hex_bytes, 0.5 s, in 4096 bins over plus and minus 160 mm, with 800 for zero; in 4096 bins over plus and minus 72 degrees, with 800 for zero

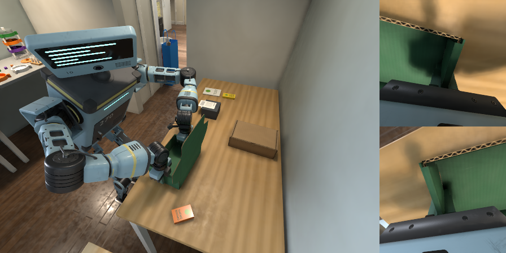R -125 765 459, 0 100 0, 44 0 90, 9. L -18 762 679, 2 100 -1, 44 0 90, 9. Base. Camera 780, 0 67 74, 100 -1 0

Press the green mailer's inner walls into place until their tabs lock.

7547E06FB83367C7FCDD5800800800800800800FF9800802801
